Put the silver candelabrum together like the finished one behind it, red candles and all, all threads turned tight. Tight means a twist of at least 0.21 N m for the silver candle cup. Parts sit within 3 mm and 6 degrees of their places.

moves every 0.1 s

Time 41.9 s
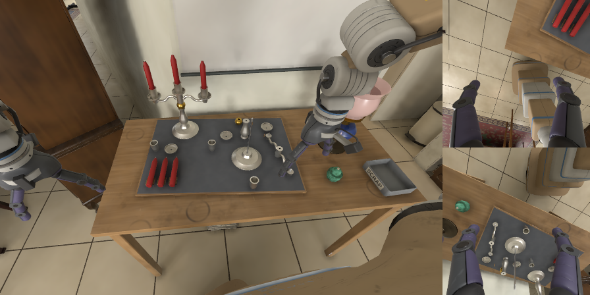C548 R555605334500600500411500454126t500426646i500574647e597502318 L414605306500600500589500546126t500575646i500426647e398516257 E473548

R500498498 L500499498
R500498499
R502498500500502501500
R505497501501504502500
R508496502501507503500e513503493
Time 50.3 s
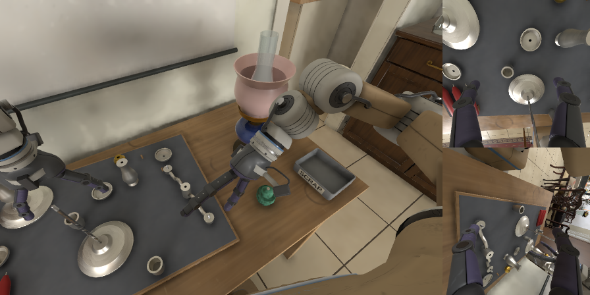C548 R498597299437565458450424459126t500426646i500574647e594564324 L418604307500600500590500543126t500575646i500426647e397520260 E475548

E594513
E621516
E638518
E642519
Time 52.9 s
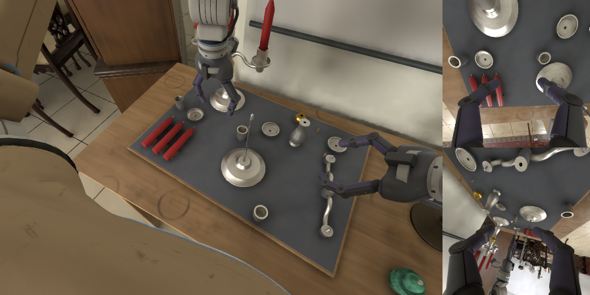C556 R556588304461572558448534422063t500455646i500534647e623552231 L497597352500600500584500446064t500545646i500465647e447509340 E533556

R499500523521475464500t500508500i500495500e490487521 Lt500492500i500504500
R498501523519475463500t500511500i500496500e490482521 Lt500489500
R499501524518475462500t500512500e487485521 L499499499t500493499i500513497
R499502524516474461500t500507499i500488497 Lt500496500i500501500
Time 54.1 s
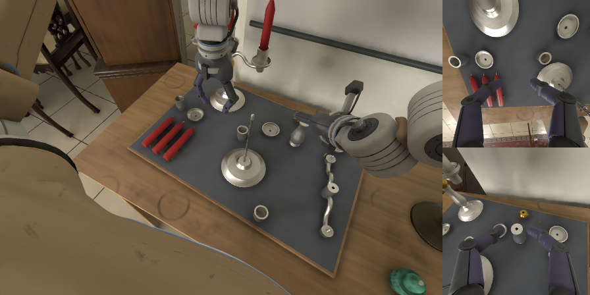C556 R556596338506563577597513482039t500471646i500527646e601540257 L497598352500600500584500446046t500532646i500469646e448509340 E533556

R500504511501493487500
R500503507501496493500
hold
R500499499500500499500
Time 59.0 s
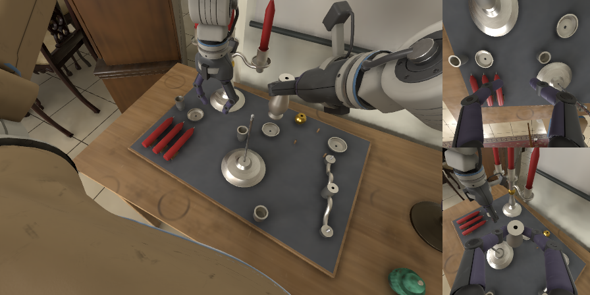C556 R530560328475562574595499532018t500481645i500515646e597516257 L497597351500600500584500446046t500532646i500469646e447509340 E533556

R480471489500493501500
R486479492500496501500
R492487494500497501500
R495491496501498500500
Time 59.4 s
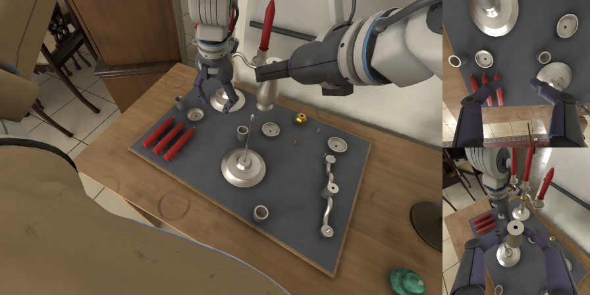C556 R523552325469562572592500540018t500481645i500515646e594511256 L497597351500600500584500446046t500532646i500469646e448509340 E533556

R497494497
hold
hold
hold
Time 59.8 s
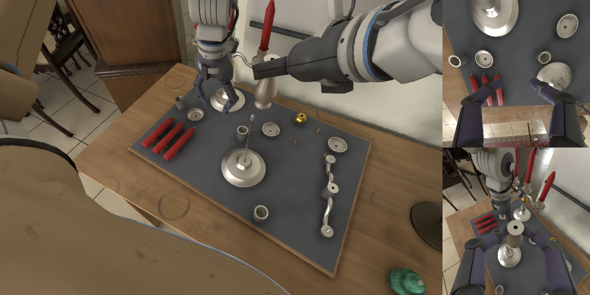C556 R522550325468561572592500540018t500481645i500515646e594510256 L497597351500600500584500446046t500532646i500469646e448509340 E533556

hold
hold
hold
R497500495
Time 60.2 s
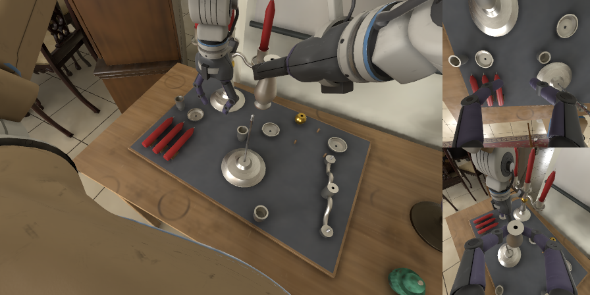C556 R522551325468561572592500540018t500481645i500515646e594510256 L497597351500600500584500446046t500532646i500469646e448509340 E533556

R493501492
R491501490
R492501491
R494501492
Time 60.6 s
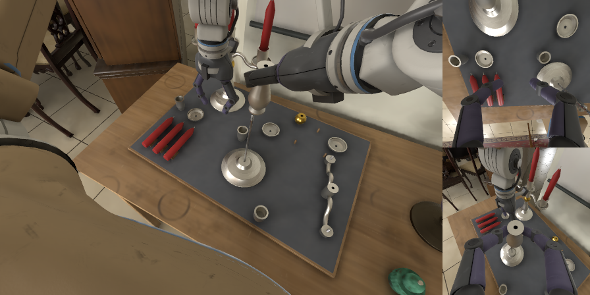C556 R519552322468561572592500540018t500481645i500515646e592509257 L497597351500600500584500446046t500532646i500469646e448509340 E533556

R496502494
R498502497
R500502498
R500502498
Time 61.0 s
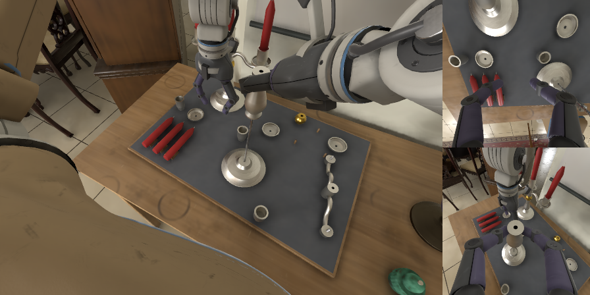C556 R518553321468561572592500540018t500481645i500515646e591510257 L497597351500600500584500446046t500532646i500469646e448509340 E533556

R500502498
R500503498
R501504498
hold
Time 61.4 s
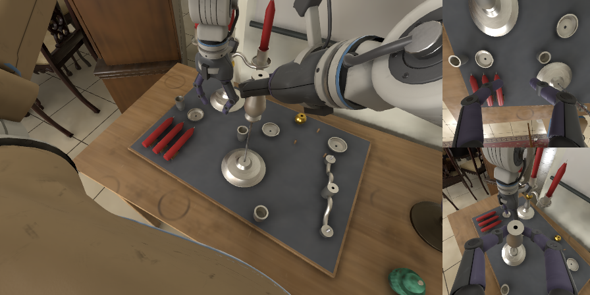C556 R518555321468561572592500540018t500481645i500515646e591511258 L497597351500600500584500446046t500532646i500469646e448509340 E533556

hold
R500498498
hold
R500500498
R500511498
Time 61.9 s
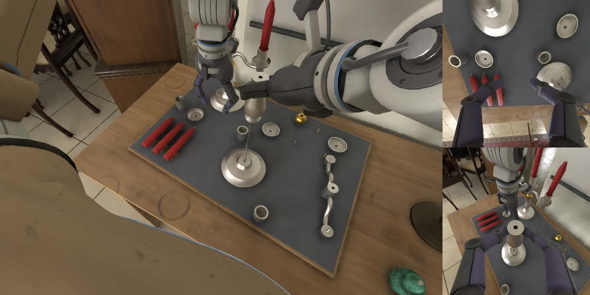C556 R518556321468561572592500540018t500481645i500515646e591511258 L497597351500600500584500446046t500532646i500469646e448509340 E533556

R500524498
R500534498
R500540498
R500542498
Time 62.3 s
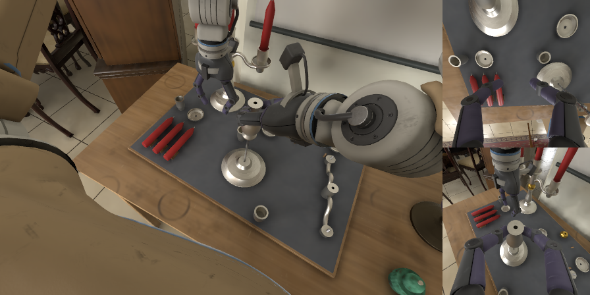C556 R517572321468561572592500540018t500481645i500515646e592521261 L497597351500600500584500446046t500532646i500469646e448509340 E533556

R501542498
R501542498
R501541498
R501536498
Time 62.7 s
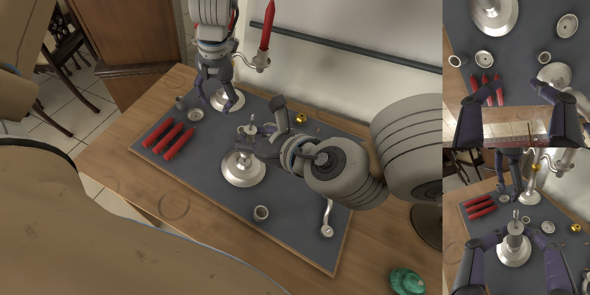C556 R518591321468561572592500540018t500481645i500515646e594536262 L497597351500600500584500446046t500532646i500469646e448509340 E533556

R501527498
R500518498
R500511499
R500504499
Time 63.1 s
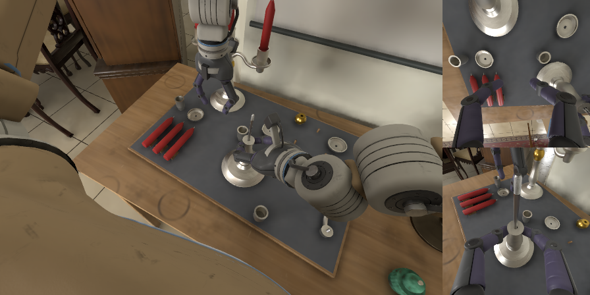C556 R518599321469561572592500540018t500481645i500515646e595544261 L497597351500600500584500446046t500532646i500469646e448509340 E533556

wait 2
Rt500505498i500492497
Rt500499500i500499500
Rt500498500i500502500
Rt500496500i500504500
Rt500491500i500512500
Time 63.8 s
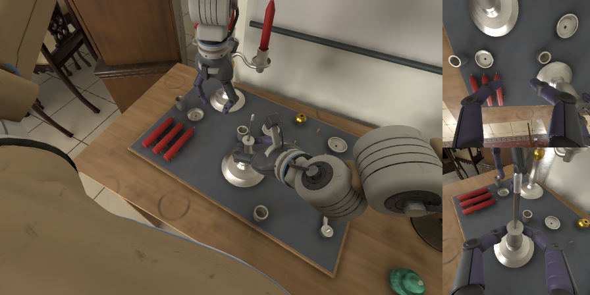C556 R518599321468561572592500540024t500477645i500518646e595544261 L497597351500600500584500446046t500532646i500469646e448509340 E533556

Rt500491500
Rt500496500
hold
Ri500501500
hold
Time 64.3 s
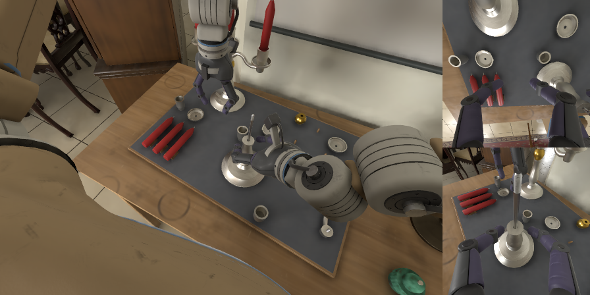C556 R518599321468561572592500540040t500471646i500528646e595544261 L497597351500600500584500446046t500532646i500469646e448509340 E533556

R500492498
R500482498
R500467499
R500451499
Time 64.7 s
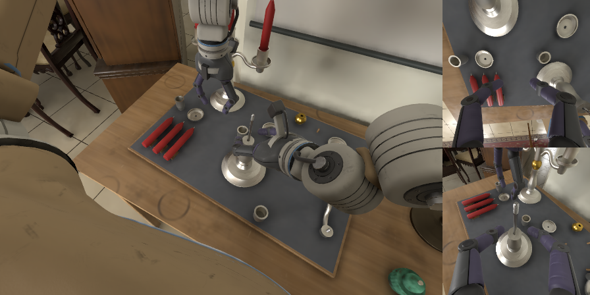C556 R518589321468561572592500540040t500471646i500528646e594539261 L497597351500600500584500446046t500532646i500469646e448509340 E533556

R500442498
R500442498
R500450499
R500464499
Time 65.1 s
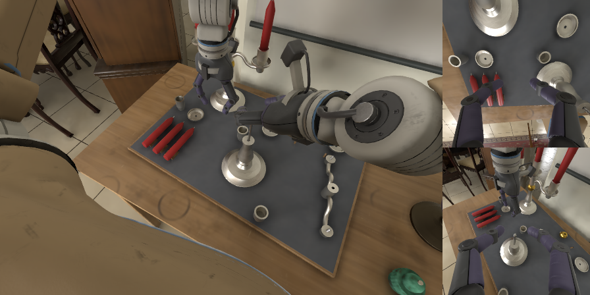C556 R517567321468561572591500540040t500471646i500528646e592521261 L497597351500600500584500446046t500532646i500469646e448509340 E533556

R500475499
R501484499
R500491498
R500496498
